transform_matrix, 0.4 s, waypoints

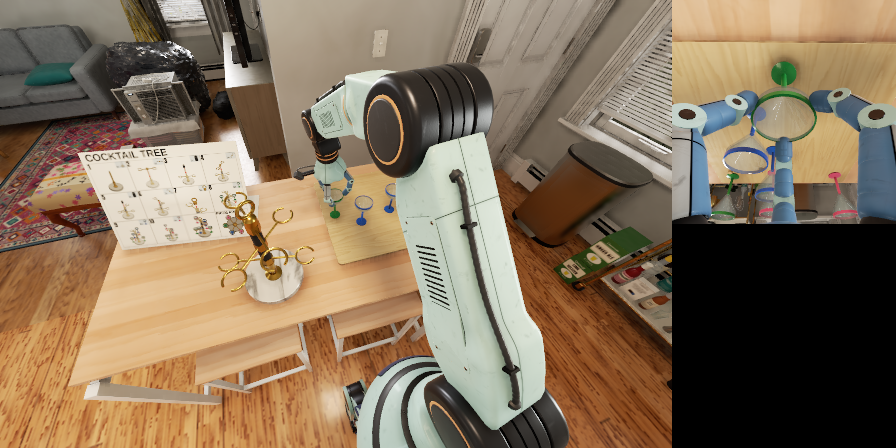R 564 46 1008, 1 -12 -99, 87 -49 7, 52, tips 0 -34 146, 29 16 146, -30 17 146. Base. Head -16 52. Camera 43 189 1549, 59 -17 -79, -27 -96 0
matrix: 0.499 0.867 0.009 0.564 0.861 -0.494 -0.119 0.046 -0.099 0.067 -0.993 1.008; gripper: 0.052; thumb: 0.000 -0.034 0.146; index: 0.029 0.016 0.146; middle: -0.030 0.017 0.146
base: 0.000 0.000 0.000
head: -0.278 0.908

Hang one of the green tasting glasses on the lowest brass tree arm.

matrix: 0.611 0.791 0.008 0.533 0.787 -0.607 -0.113 0.113 -0.085 0.076 -0.994 1.133; gripper: 0.037; thumb: 0.000 -0.023 0.143; index: 0.015 0.009 0.141; middle: -0.016 0.009 0.141
